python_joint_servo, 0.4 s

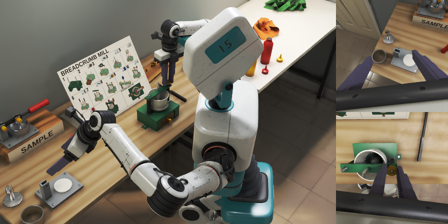R joints 152 74 -119 124 -60 106 90, 307 -324 173, 2 0 -100, -64 -77 -1, 25. L joints 144 55 -121 105 -86 68 45, 562 285 253, 64 -3 -76, -5 -100 0, 102. Torso joints 228. Base. Camera 73 1148 1231, 12 -76 -64, -99 -17 2
right.servo_j([2.645, 1.290, -2.078, 2.169, -1.052, 1.842, 1.576])
right.gripper.move(0.025)
left.servo_j([2.507, 0.965, -2.108, 1.837, -1.505, 1.184, 0.782])
left.gripper.move(0.102)
torso.move(0.228)
base.move(0.000, 0.000, 0.000)

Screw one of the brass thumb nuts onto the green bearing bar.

right.servo_j([2.653, 1.294, -2.085, 2.172, -1.054, 1.840, 2.501])
right.gripper.move(0.020)
